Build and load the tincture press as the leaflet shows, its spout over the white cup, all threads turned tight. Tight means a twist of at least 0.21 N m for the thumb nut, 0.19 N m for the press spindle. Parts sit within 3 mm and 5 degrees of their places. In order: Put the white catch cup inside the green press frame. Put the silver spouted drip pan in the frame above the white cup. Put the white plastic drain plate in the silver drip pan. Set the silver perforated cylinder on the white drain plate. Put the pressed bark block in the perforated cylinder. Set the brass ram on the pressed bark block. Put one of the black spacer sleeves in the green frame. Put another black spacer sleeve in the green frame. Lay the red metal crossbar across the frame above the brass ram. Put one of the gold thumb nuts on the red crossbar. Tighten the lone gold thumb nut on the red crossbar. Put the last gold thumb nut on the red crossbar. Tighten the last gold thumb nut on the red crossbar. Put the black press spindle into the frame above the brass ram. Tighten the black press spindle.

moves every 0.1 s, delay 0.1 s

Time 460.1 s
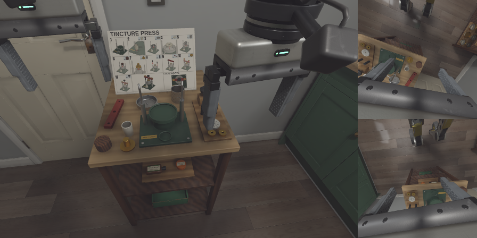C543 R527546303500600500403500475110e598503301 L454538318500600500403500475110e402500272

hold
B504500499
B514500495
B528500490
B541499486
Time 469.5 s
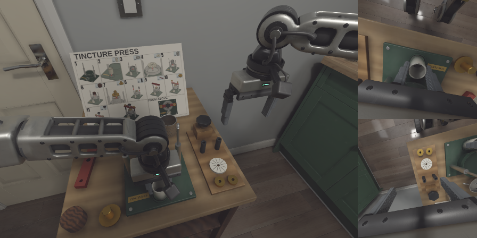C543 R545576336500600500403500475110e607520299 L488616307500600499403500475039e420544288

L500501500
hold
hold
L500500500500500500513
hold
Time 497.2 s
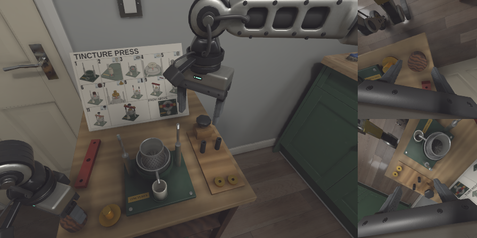C543 R516569332499600500414499551078e584513314 L433614291500600500404500528073e378539248

R553502508 L500503500
R550505507
R545509506
R531513505
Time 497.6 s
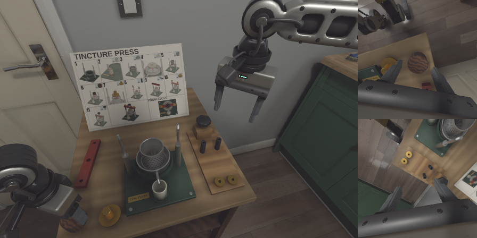C543 R538571335499600500414499551078e601517303 L433616291500600500404500527073e378540249

R515515503
R505510501
hold
hold
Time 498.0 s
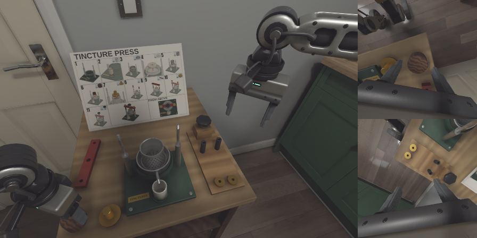C543 R545576336500600500414500551078e607521299 L433616291500600500404500527073e378540249

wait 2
L499502500
L499503500
L500504500
L500504500
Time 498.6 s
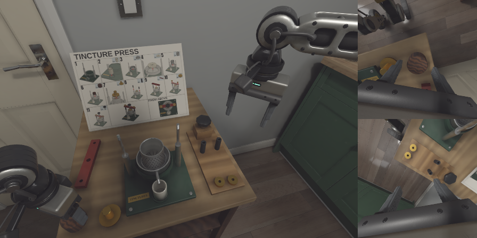C543 R545576336500600500414500551078e607521299 L433617291500600500404500527073e378540249

L500505500
L500505500
L500504500
L500503500
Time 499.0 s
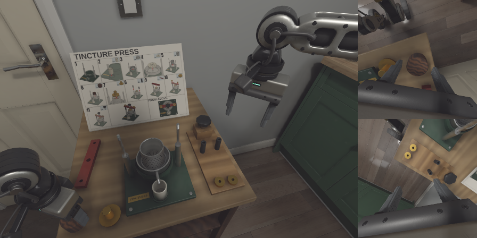C543 R545576336500600500414500551078e607521299 L433619291500600500404500527073e379541249

L500502500
hold
hold
L500500500500500500477
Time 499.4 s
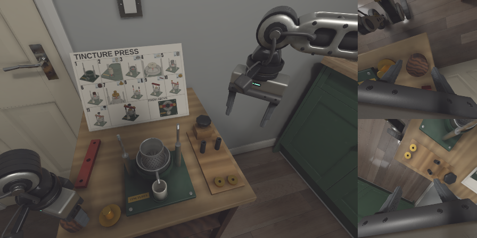C543 R545576336500600500414500551078e607521299 L433619291500600500404500527073e379542249

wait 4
L500500500500500500495
hold
hold
L500491500
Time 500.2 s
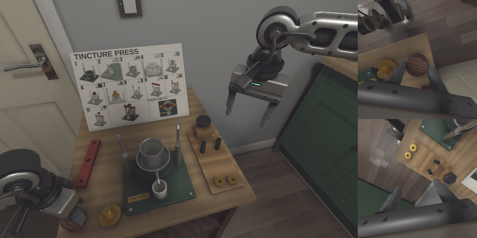C543 R545576336500600500414500551078e607521299 L433619291500600500404500527053e379542249

L500480500
L500468500
L500461500
L500453501
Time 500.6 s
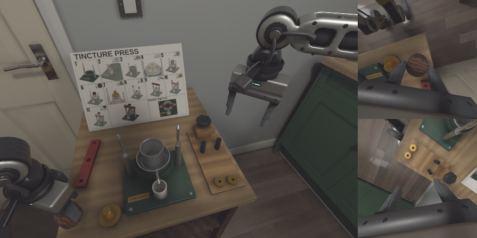C543 R545576336500600500414500551078e607521299 L433609291500600500404500527053e378539248

L502449501
L510449502
L520452503
L531458505e514478529
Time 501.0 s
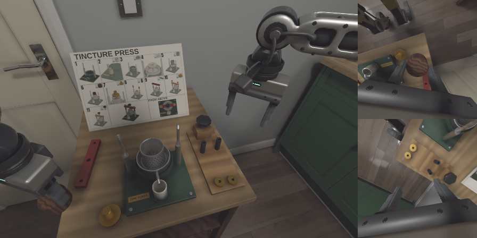C543 R545576336500600500414500551078e607521299 L436587291500600500404500527053e377531248

L539465508
L544473511
L547478513
L546482520
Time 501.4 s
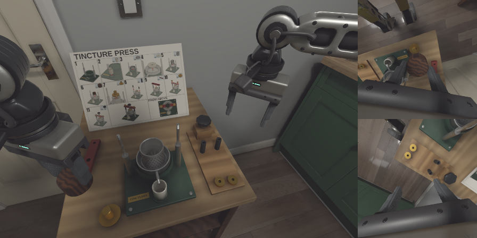C543 R545576336500600500414500551078e607520299 L450574294500600499404500527053e386522263

L544486527
L539490535
L534495541
L528502545
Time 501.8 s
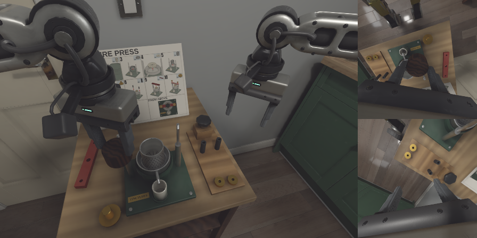C543 R545576336500600500414500551078e607520299 L472567308500600499404500527053e403518279

L524511545e534504519
L518524537e529508515
L512534526
L505532515
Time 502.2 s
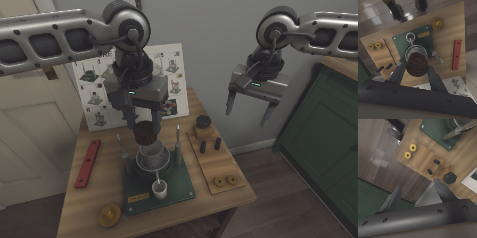C543 R545576336500600500414500551078e607520299 L482574324500600499404500527053e418520288

L501523506
L499512501
L499505500
hold
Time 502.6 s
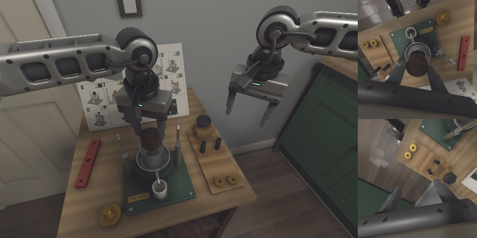C543 R545576336500600500414500551078e607520299 L483582327500600500404500527053e421525290

hold
L500504500
L500509500
L499510500
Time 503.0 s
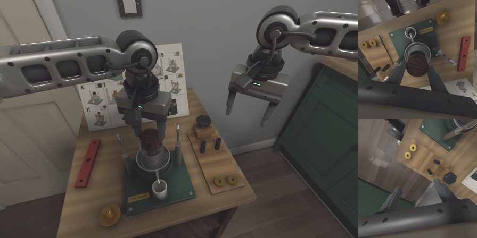C543 R545576336500600500414500551078e607520299 L483584327500600500404500527053e421525290

L499508500
L500509500
L500511500
L500513500
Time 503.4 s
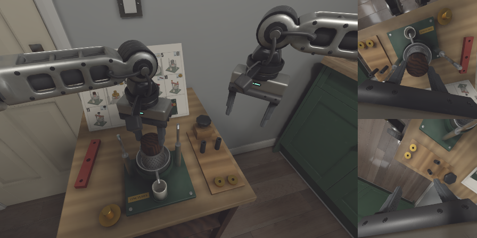C543 R545576336500600500414500551078e607520299 L482587327500600500404500527053e421528290

L500512500
L500510500
L500506500
L500503500
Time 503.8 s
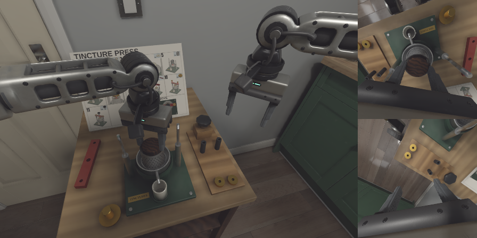C543 R545576336500600500414500551078e607520299 L482593327500600500404500527053e421530290

hold
hold
hold
L500500500500500500511
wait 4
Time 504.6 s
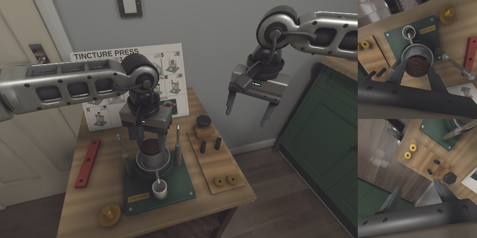C543 R545576336500600500414500551078e607520299 L482593327500600500404500527053e421531290

hold
L500497500
L500494500
L500491500
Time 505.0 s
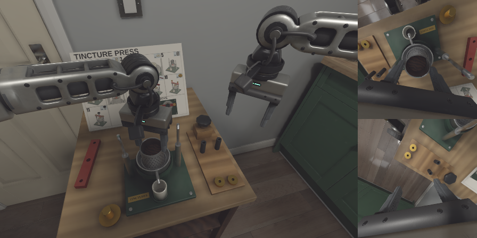C543 R545576336500600500414500551078e607520299 L482593327500600500404500527064e421530290

L500491500
L500493500
hold
hold
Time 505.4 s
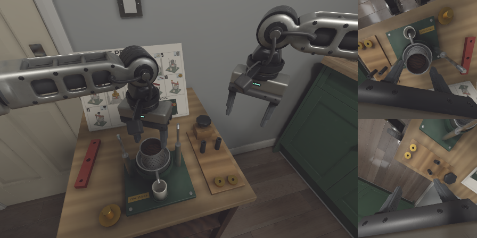C543 R545576336500600500414500551078e607520299 L482589327500600500404500527064e421529290

hold
L500494496500500500497
L499489489500500500494
L498492473
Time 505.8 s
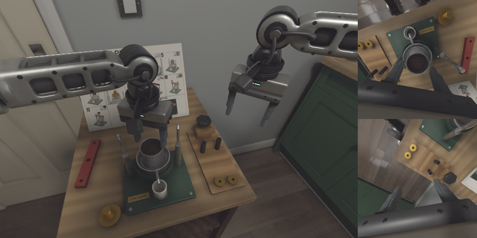C543 R545576336500600500414500551078e607520299 L482588326500600500404500527061e421528289

L495501459500499500496
L490508453
L485514454499500500495
L477520462
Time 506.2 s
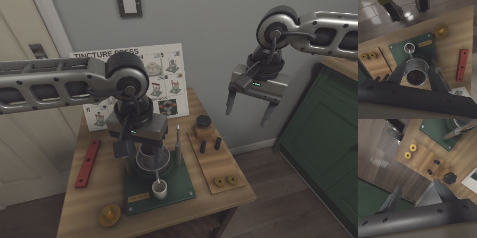C543 R545576336500600500414500551078e607520299 L480588311500600500404500526054e412527286

L468525471500500500497
L463529479
L462531485500500500496
L466533490
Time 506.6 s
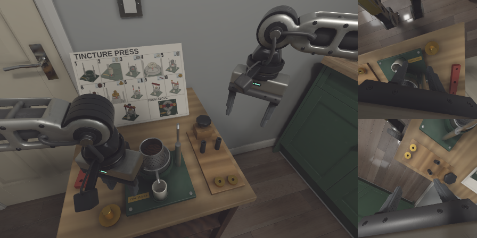C543 R545576336500600500414500551078e607520299 L467598298500600500404500526046e399532277

L472533492
L483528495
L493520498
L498510500
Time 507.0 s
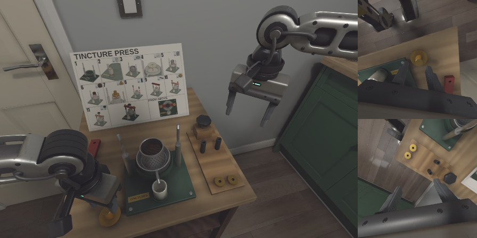C543 R545576336500600500414500551078e607520299 L455612294500600500404500527042e390539268

L499503501500500500497
L500500500
hold
hold
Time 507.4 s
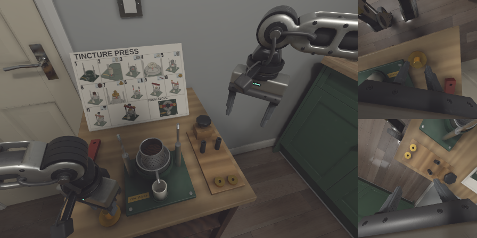C543 R545576336500600500414500551078e607520299 L454614294500600500404500527039e390540268

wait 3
L500502500
L500504500
L499505500
L499505501
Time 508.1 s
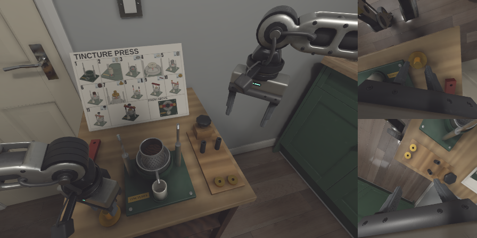C543 R545576336500600500414500551078e607520299 L455615294500600500404500527039e390540268

L500505501
L500505500
L500505500
L500505500
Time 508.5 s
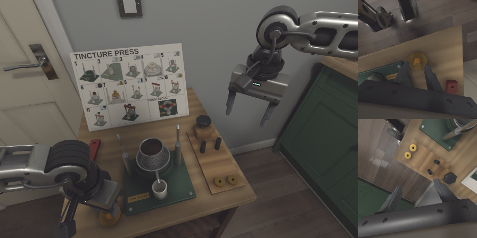C543 R545576336500600500414500551078e607520299 L454617294500600500404500527039e390541268

L500505500
L500505500
L500505500
L500504500
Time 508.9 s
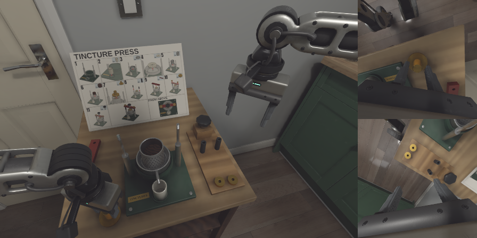C543 R545576336500600500414500551078e607520299 L454619294500600500404500527039e391543268

L500502500
L500501500
L500500500500500500474
L500500500
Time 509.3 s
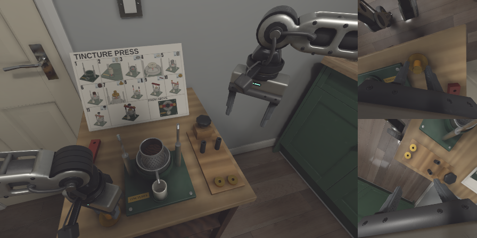C543 R545576336500600500414500551078e607520299 L454621294500600500404500527039e391543268

hold
hold
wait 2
L500491500e500491502
L500480500e498486501
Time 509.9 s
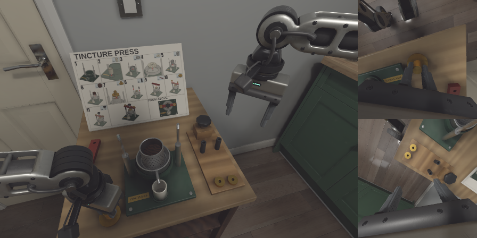C543 R545576336500600500414500551078e607520299 L454621294500600500404500527022e391543268

L500470500
L500462500
L502454501
L506450502
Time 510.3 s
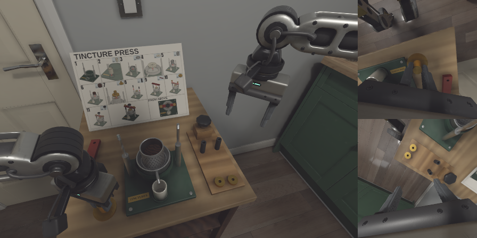C543 R545576336500600500414500551078e607520299 L454606294501600500404500527022e389536267

L515452505
L526457507
L535464510
L540470514
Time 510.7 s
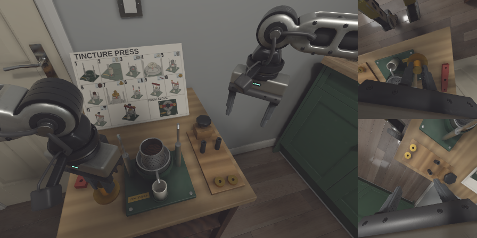C543 R545576336500600500414500551078e607520299 L463586296500600500404500527022e393527272

L539476522
L535480531e536487523
L525487541
L515495547
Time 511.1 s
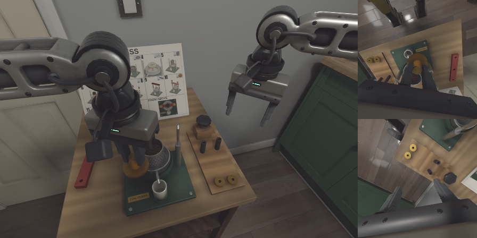C543 R545576336500600500414500551078e607520299 L477577305500600500404500527022e409521283

L508506546
L504514541
L501518526
L500517511
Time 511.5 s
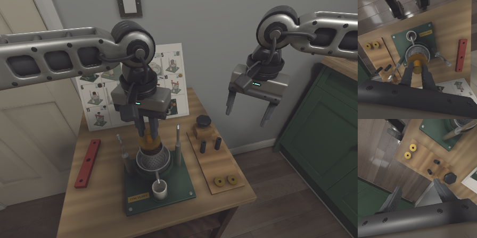C543 R545576336500600500414500551078e607520299 L482579324500600499404501527022e420522289

L499510503
hold
hold
hold
L499504500
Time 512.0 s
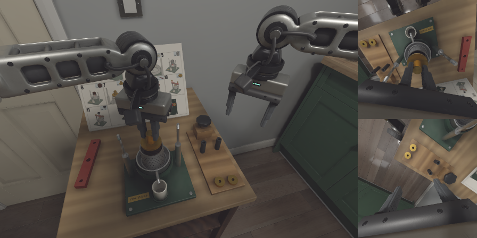C543 R545576336500600500414500551078e607520299 L482583327500600500404500527022e421525289

L499509500
L500509500
L500506500
L500506500
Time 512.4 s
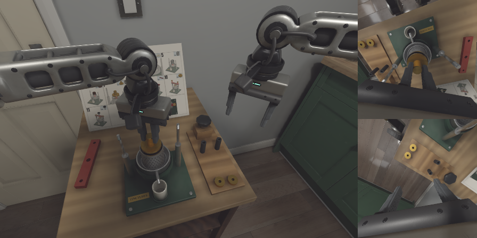C543 R545576336500600500414500551078e607520299 L482587327500600500404500527022e421526289

L500507500
L500508500
L500509499
L500507499
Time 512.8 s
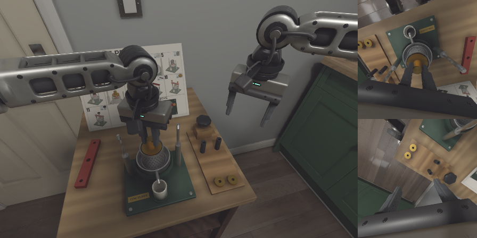C543 R545576336500600500414500551078e607520299 L482590327500600500404500527022e421528290

L500504500
hold
hold
hold
L501501501500500500510
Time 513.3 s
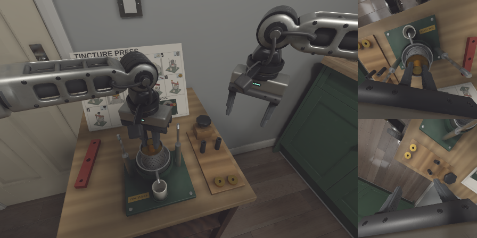C543 R545576336500600500414500551078e607520299 L482592327500600500404500527022e421529290

L501501501500500500509
hold
L500500500
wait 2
R498507503500499500495 L500490500
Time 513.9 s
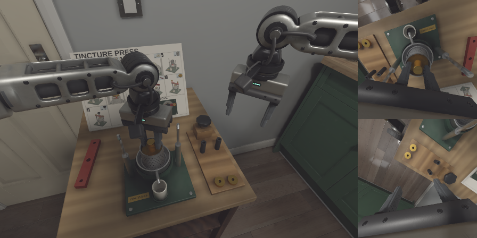C543 R545576336500600500414500551078e607520299 L482592327500600500404500527031e421530290

R494515508500499500485 L500479500
R491525513e489503511 L500466500
R488533517500500500490 L498458499
R487539518 L490455496
